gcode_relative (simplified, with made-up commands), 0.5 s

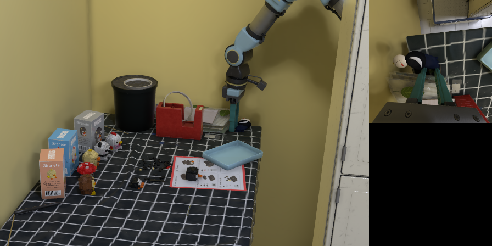R 634 -357 12, 1 0 -100, 19 98 0, 22. Camera 527 1479 801, 13 -91 -39, -99 -16 3

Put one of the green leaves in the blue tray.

G91 G1 X-0.2 Y-0.3 Z0.7 A-0.1 B0.1 C0.0 S16.0
